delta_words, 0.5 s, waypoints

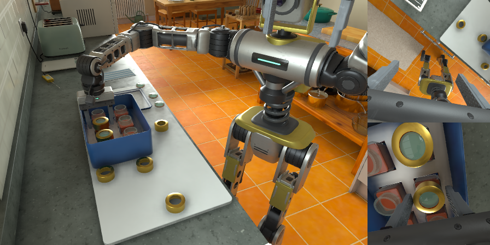R -293 519 803, -1 100 0, -93 0 -36, 63. L 206 134 499, 0 100 0, -74 0 67, 110. Base. Camera 615, 0 54 84, 100 1 0

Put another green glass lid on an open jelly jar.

R right 13 up 65 away 20 ccw 8 L right 0
